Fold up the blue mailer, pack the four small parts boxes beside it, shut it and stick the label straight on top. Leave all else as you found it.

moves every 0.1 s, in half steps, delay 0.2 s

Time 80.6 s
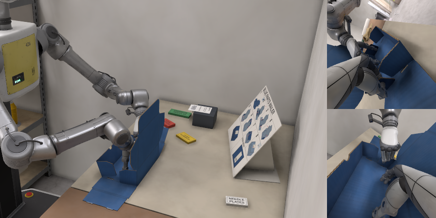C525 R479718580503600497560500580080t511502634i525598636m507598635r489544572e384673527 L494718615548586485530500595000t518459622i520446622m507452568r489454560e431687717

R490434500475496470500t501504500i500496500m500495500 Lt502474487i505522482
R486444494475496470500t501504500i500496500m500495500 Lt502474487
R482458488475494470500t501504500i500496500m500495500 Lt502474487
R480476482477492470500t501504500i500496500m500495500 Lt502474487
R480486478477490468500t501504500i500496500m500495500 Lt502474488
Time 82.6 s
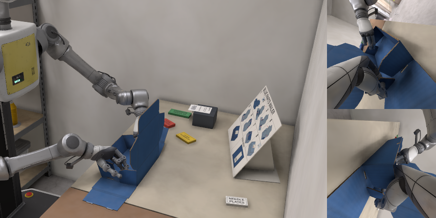C525 R471717562576551459544506590023t515526635i525567636m507565636r489544572e346689520 L494718615548586485530500595000t518459622i520446622m507452568r489454560e431687717

R524508492t501507500i500494500m500494500 Lt502475488
R524510492t501506500i500494500m500494500 Lt502475488
R522510494500500498500t500500499i500494500 Lt502475488
R514508494t501507498i500496498m500496498r500500499 Lt502475488i505523481
Rt502522492i498490495m499490493r500500497 Lt502475488
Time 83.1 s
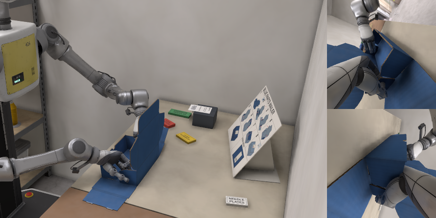C525 R477720560576552460544506590007t516534634i525559636m507557636r489544572e351689521 L494718615548586485530500595000t518459622i520446622m507452568r489454560e431687717

Rt504536485i496485492m498484490 Lt502475488
Rt504535483i496484492m498481488r500500497 Lt502475488
Rt503533483i497484492r500500497 Lt502475488
Rt503533483i497483492m497480488r500500497 Lt502475488
Rt503533483m498480488r500500497 Lt502475488
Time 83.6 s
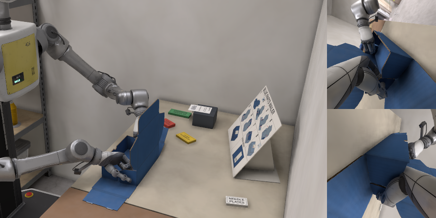C525 R478720560575552460544506590000t517541633i523555634m506555634r489544568e351688521 L494718615548586485530500595000t518459622i520446622m507452568r489454560e431687717

Rt503533483r500500497 Lt502475488
R498510498500500498500t503534482i496485492r500501497 Lt502475488
R498518498500500500500t503534482r500501497 Lt502475488
R498524498500500502500t503534482i496485492r500501497 Lt502475489
R500530496500502502500t504536481i500484492m498482489 Lt502475489
